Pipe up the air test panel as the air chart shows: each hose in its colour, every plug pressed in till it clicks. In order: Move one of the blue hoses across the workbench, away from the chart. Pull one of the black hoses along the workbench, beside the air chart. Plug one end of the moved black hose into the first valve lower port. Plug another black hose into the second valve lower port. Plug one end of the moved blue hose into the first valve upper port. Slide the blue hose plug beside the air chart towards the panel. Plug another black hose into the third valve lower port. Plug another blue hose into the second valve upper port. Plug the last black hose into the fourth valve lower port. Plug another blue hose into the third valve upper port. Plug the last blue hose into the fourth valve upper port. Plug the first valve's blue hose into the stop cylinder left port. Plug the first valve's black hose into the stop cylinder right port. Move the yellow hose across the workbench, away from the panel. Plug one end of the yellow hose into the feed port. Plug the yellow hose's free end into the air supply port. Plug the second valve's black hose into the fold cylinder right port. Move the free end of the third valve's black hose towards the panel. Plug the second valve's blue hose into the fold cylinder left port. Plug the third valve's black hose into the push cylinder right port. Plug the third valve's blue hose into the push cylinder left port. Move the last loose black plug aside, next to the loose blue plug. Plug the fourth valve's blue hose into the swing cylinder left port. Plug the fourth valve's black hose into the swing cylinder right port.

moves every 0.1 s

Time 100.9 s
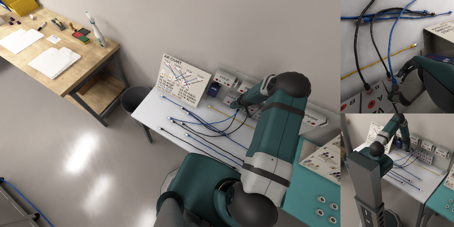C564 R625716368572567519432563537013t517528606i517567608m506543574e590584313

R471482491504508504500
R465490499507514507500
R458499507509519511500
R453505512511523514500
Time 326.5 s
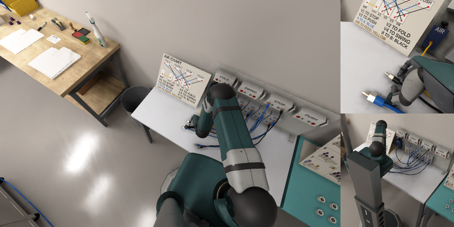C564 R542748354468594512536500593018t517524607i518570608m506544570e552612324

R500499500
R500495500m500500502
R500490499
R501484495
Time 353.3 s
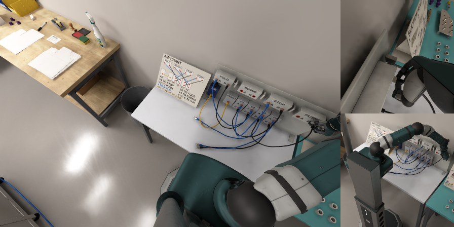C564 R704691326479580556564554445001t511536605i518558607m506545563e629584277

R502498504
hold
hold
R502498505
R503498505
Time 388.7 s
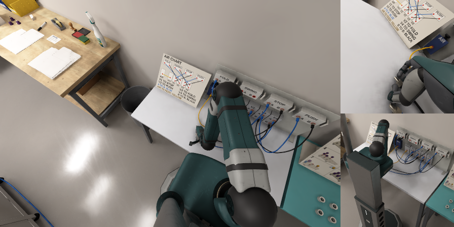C564 R552747330494600500507500600013t517527606i518567608m507544572e557610324

R504482495501503501500
R508477488501507503500m500500501
R516478475501514506500
R525484462502521509500
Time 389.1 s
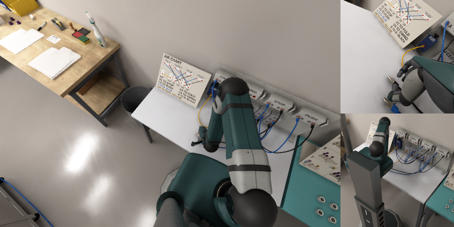C564 R556739325490599502518500598013t517527606i517567608m507544574e561604323

R528492457503524509500
R527498458503524508500
R521502467502519506500
R514503478502513504500
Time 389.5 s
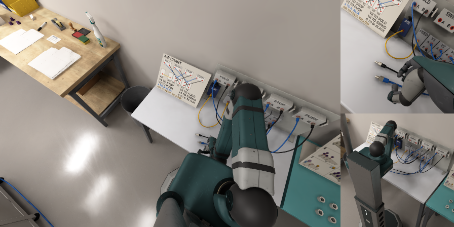C564 R565737309480597511548500588013t517527606i517567608m507544574e575611322

R508502488501507502500
hold
hold
hold
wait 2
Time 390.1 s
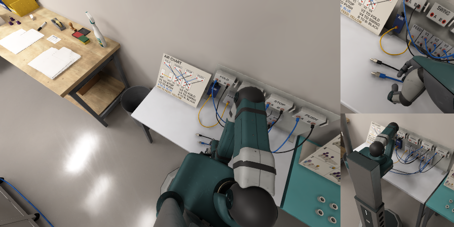C564 R567737306479597513553500585013t517527606i517567608m507544574e578614321

R500500501
hold
hold
hold
R496504506500497500500t500501500i500499500
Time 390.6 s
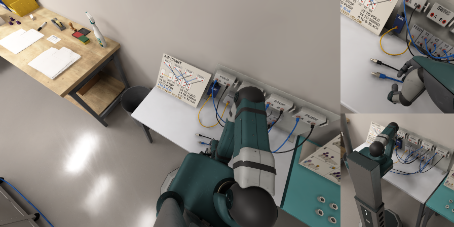C564 R567737306479597513553500585013t517527606i517567608m507544574e578614321

R491508513499494499500t500503499i500497499m500500499
R486512519499491498500t500501500i500499500m499500500
R484514522499489498500t500503499i500497499m500500499
R488516516499492498500t500500501i500499500m500500501
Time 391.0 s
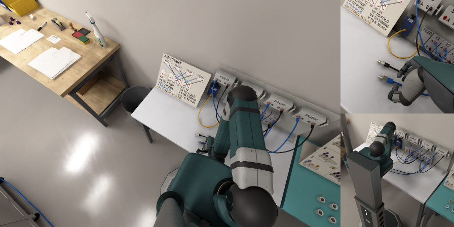C564 R562742313480598509543500590010t517529606i518565607m506544573e570614323

R494515508500496499500t500502499i500497499m500500499
R498513503t500500501i500499500m500500501
R499510501500500501500t501505499i501495499m500500498
R499505500501505504500t500501500i500499500m500500501
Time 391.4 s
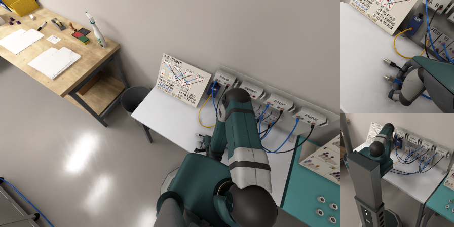C564 R561748315480598509540500592007t517531606i518562607m506544573e568618323

R500502499504510507500t501505499i501496499m500500499
R501501499506513510500m500500497
R501501499506514510500t500502500i500498500m500500498
R501501499504509507500t500500499i499500500
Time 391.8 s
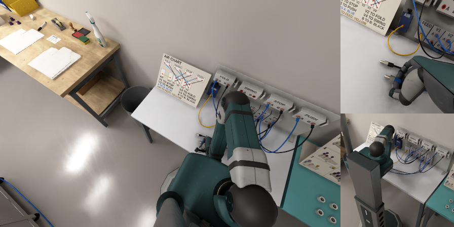C564 R560748316470594519554500584003t518534606i519560607m506544571e569623322

R500502500t500498501i499502501m500500502
R500504500t500497501i499503501
R500504499t500502500i500499500m500500503
Rt500507498i501493498m500500499
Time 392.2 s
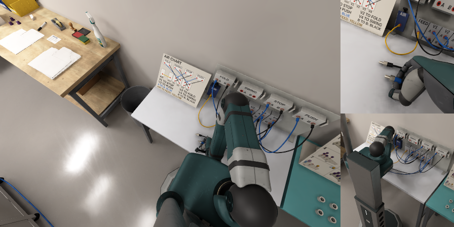C564 R560749316469593522557500582005t518532606i518562607m506543573e569624322

Rt501512495i502488495m500500497
Rt501514494i502487494
Rm500500497
Rm500500497
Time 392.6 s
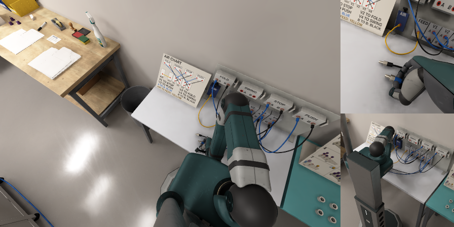C564 R560749316469593522557500582002t518535605i518560606m507544570e569624322

R500501501t501513493m500500497
Rt501513493m500500497
hold
Rm500500497
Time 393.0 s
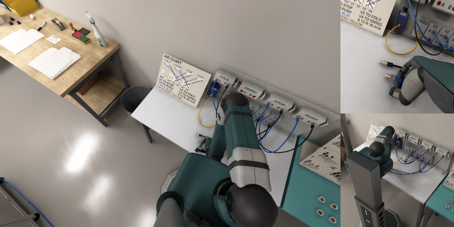C564 R560749316469593521557500582001t518535605i518559606m507544566e569624322

hold
R501501500501501501500
R501502500503505503500m500501499
R501502500505508506500
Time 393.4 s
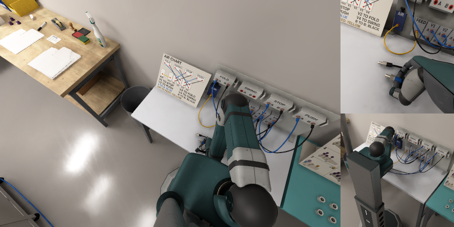C564 R560749316467591525560500580001t518536605i518559606m507544564e569625322

R500502500506509508500
R500503500506509508500
R500502500505506505500
R501500500
